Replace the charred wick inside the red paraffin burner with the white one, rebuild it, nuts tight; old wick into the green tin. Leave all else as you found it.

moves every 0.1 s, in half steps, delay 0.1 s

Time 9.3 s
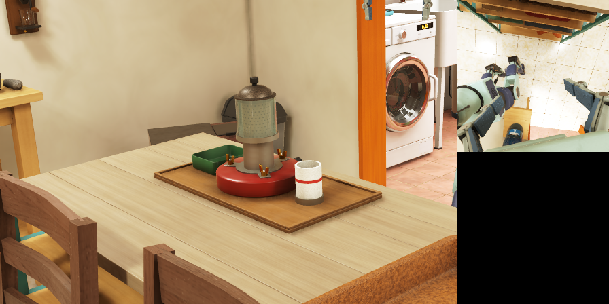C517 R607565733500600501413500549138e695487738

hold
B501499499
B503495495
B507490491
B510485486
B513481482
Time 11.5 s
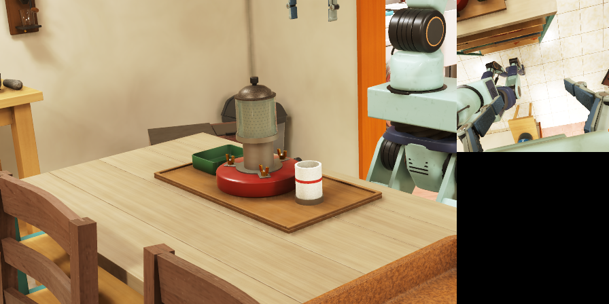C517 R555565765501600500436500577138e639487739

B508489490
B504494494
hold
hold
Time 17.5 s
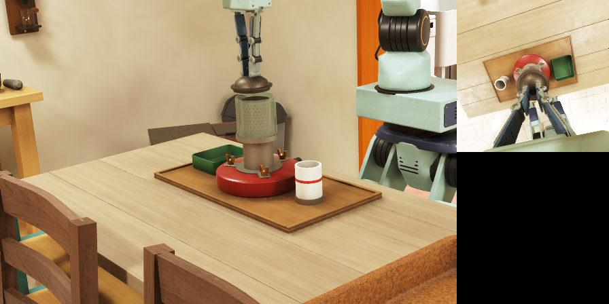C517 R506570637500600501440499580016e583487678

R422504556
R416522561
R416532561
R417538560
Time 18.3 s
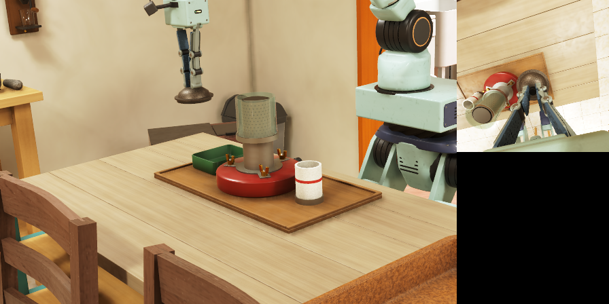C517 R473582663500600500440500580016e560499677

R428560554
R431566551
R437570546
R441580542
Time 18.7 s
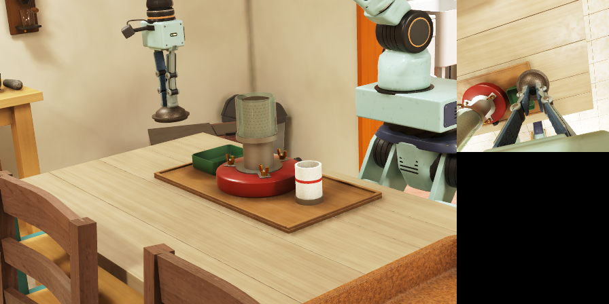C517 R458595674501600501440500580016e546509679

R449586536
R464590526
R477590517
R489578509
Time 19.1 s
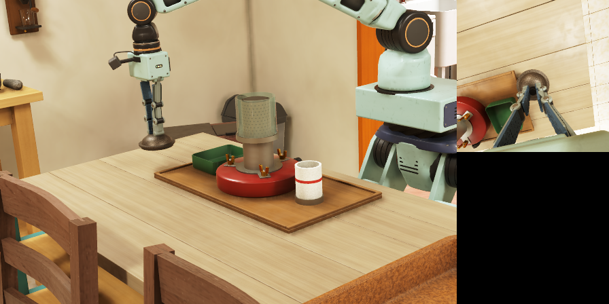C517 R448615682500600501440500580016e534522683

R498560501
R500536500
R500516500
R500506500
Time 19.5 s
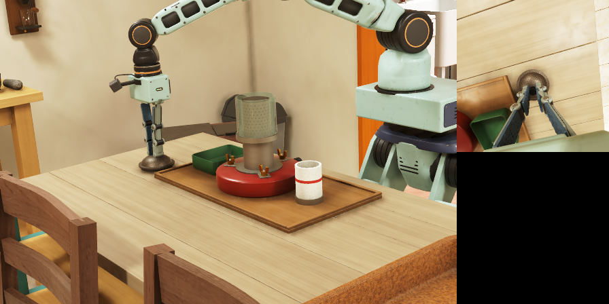C517 R447626682500600501440499580016e531528683

R502504499500500500524
hold
hold
hold
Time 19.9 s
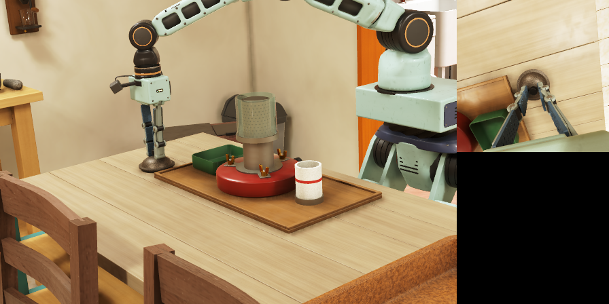C517 R447627682500600501440499580032e531528682

hold
hold
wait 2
R500478500e505494496
R500454500e510484497
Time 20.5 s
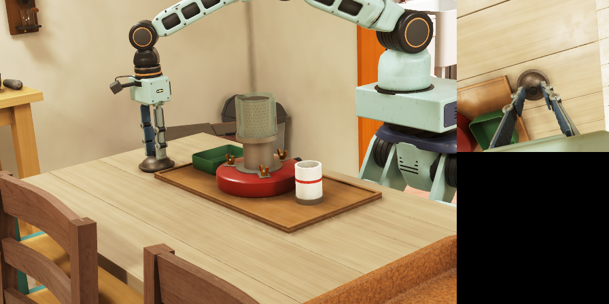C517 R447626682500600501440499580040e531528682

R506426495
R513410491500500500540
R526402481500500500540
R539408472500500500540
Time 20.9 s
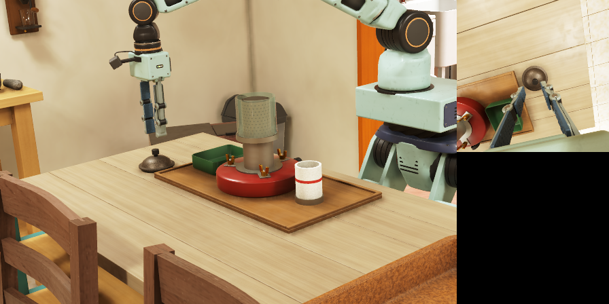C517 R449609681499600501440499580044e535522682

R553416460499500498540
R563426454500500497540
R571438447502500499529
R575448443
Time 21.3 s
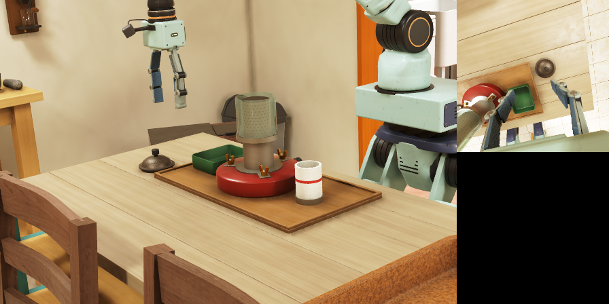C517 R461592671499600500440499580097e546509680

R581456441e571454481
R583464440
R584472436
R587478436
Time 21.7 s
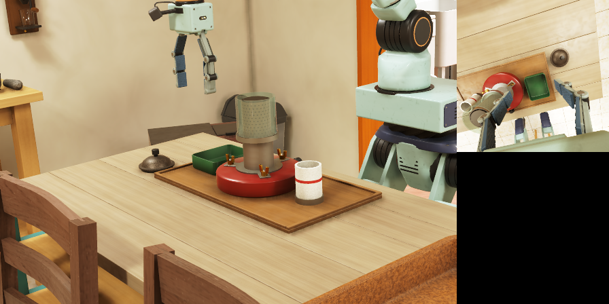C517 R478583658499600500440499580104e562498676

R587484436
R586488437
R584494439
R580500442
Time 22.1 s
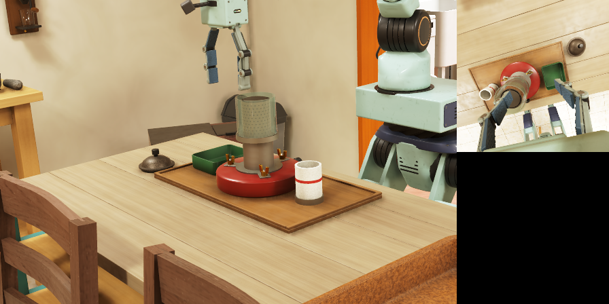C517 R497579644499600500440499580104e576491676

R560506454
R539510472
R518508487
R505502496
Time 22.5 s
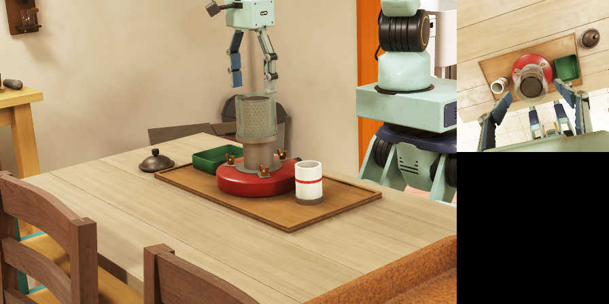C517 R508581635499600501440499580104e583488676

hold
R500500500
R500504500
R500518500
R500532500
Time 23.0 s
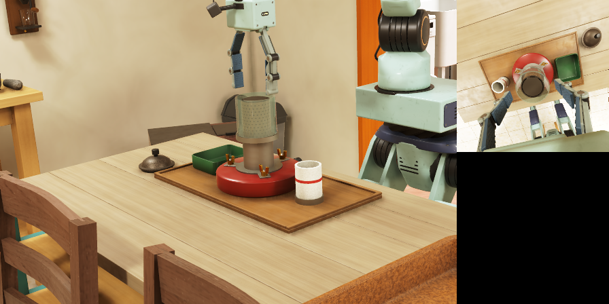C517 R509581635499600500440499580104e583488676

R500538500
R500536500
R500524500
R500512500
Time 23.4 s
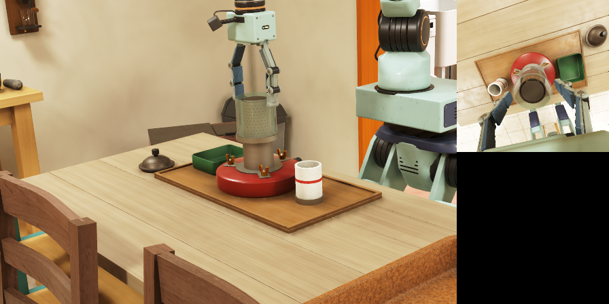C517 R509589634499600500440499580104e582489674

hold
hold
R500500500500500500476
hold
hold
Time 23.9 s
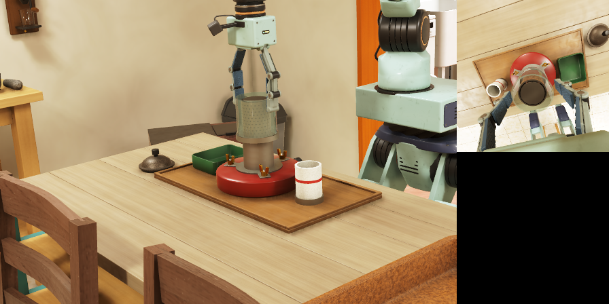C517 R509590634499600500440499580104e581490674

hold
hold
hold
hold
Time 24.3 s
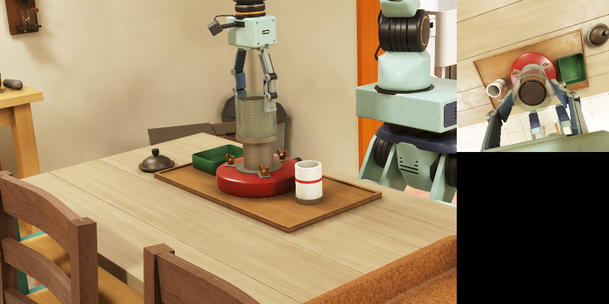C517 R509590634499600500440499580087e581490674

R500500500500500500490
hold
hold
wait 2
R500484500
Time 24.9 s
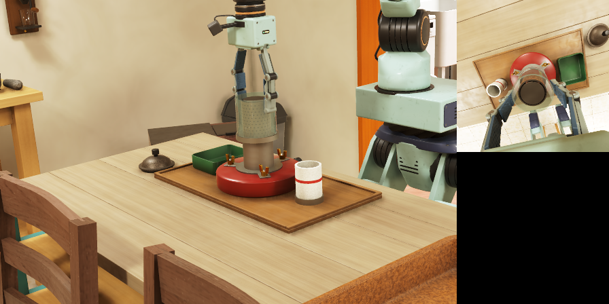C517 R509590634499600500440499580087e581490674

R500466500
R500442500e511494507
R500424500
R502412499
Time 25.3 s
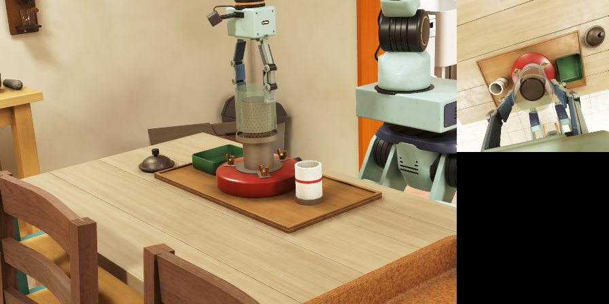C517 R509583635499600500440499580087e583489675

R498414504
R489428515
R479448531
R463480552
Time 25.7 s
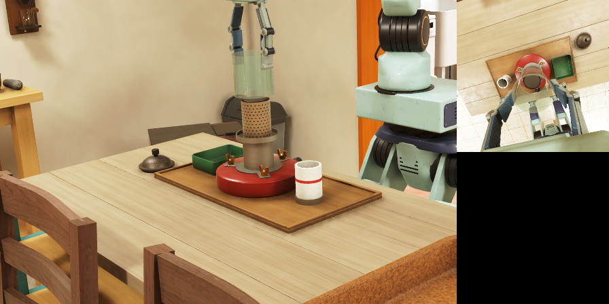C517 R508565636499600500440499580087e585487679

R450508571
R446528578
R446540578
R448548578
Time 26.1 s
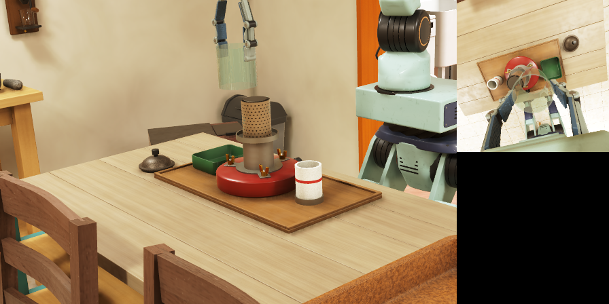C517 R499565650500600500440500580087e580487682

R449550575
R450554574
R450556571
R452558570e459520495
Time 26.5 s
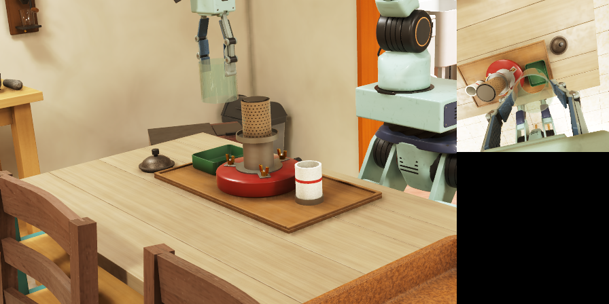C517 R488577667500600500440500580087e573489683

R453560569
R455564567
R457566566
R458570562
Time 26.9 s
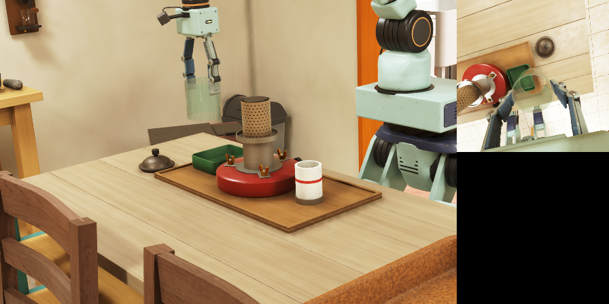C517 R478590682500600500440500580087e562495683

R460572558
R468576549500500503500
R474578538
R487568519
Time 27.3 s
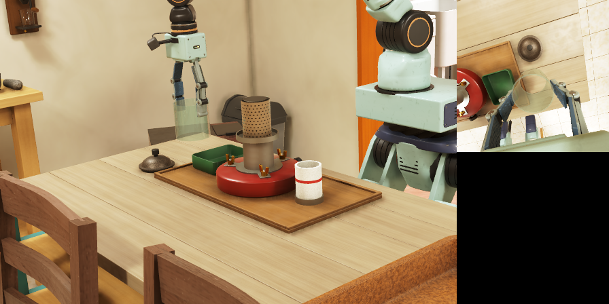C517 R470607695500600500440500580087e550502685

R497556505
R502536499
R502516499
R500504500
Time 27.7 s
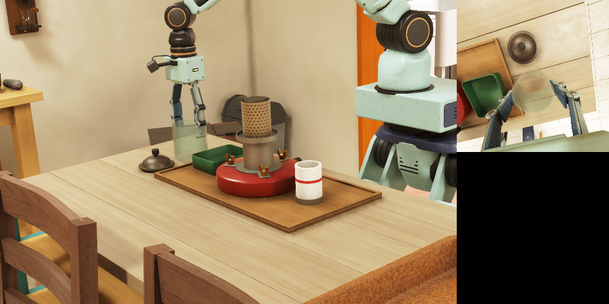C517 R468619698499600500440499580087e545507686

R500502500500500500517
hold
hold
hold
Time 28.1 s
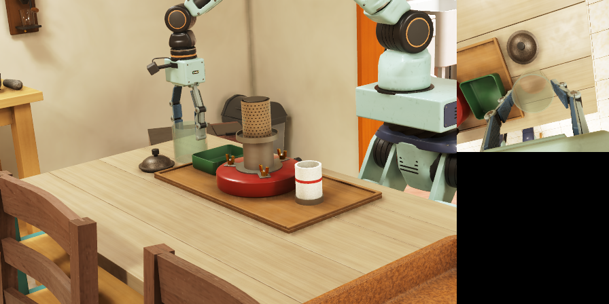C517 R468620698499600500440499580094e545507686

hold
hold
R500474500
R503444497e521482497
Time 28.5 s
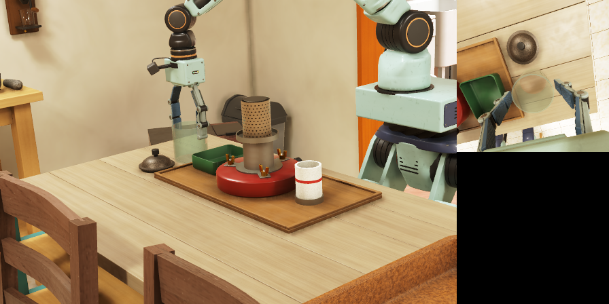C517 R468620698499600500440499580104e545507686

R511420482e535470494
R523412465500500500476e544462494
R537418448
R546430434
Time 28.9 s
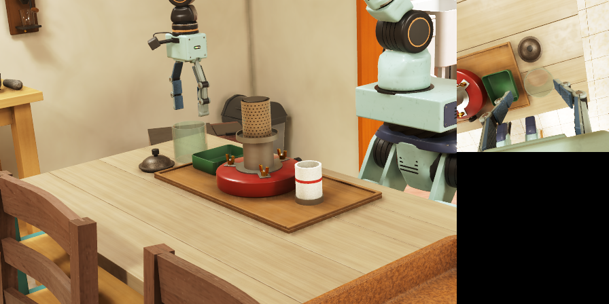C517 R471602693499600500440499580096e552501685

R551440425500500497500
R553450420
R558456417
R556460415
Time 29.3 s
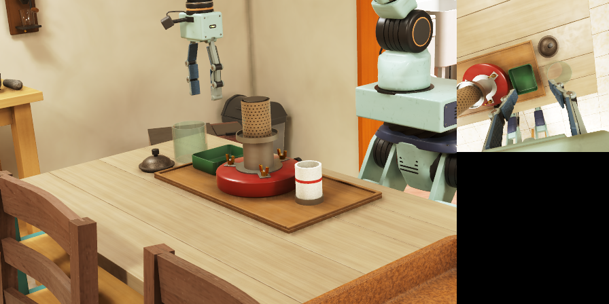C517 R482590676499600500440499580080e565493682

R558464414
R559468412
R561472411
R559476412e535494483
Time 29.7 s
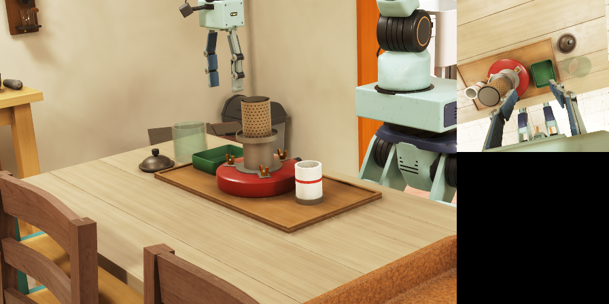C517 R495582656499600500440499580080e576489681

R558484414
R556492418
R542504438
R524512461500500497500
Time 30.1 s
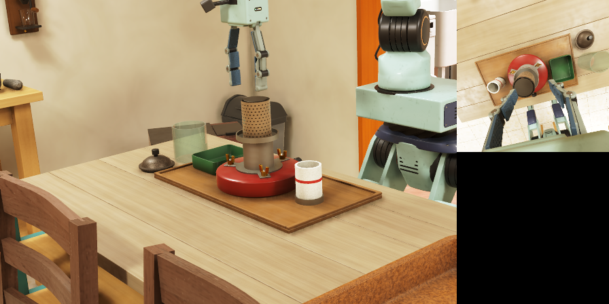C517 R507579638499600500440499580080e583488677

R511512482
hold
hold
hold
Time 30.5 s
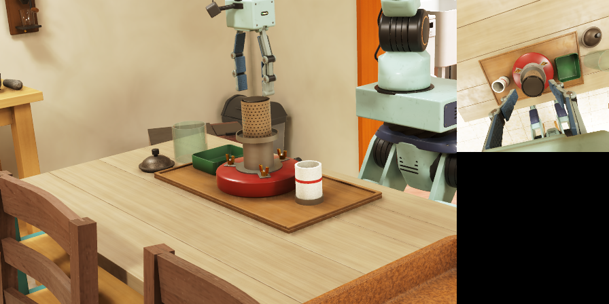C517 R509581634500600501440499580080e583488675

R500518500
R500538500
R500544500
R500540503
